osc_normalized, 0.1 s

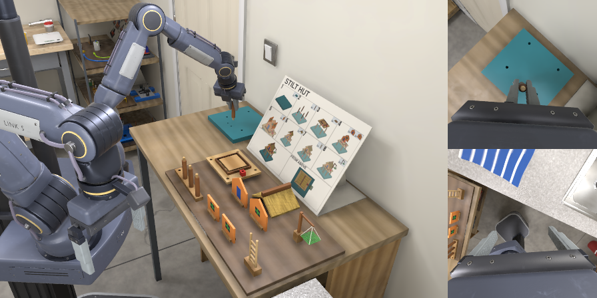R 290 -403 303, 0 0 -100, -50 -87 0, 110. L 462 542 99, 15 38 -91, 93 -36 0, 14. Base. Camera 511 -907 827, -5 84 -54, 100 6 0

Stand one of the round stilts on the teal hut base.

[0.000, 0.000, 0.000, 0.000, 0.000, 0.000, -1.00, 0.062, 0.133, -0.006, 0.011, -0.001, -0.039, 0.99, 0.000, 0.000, 0.000]
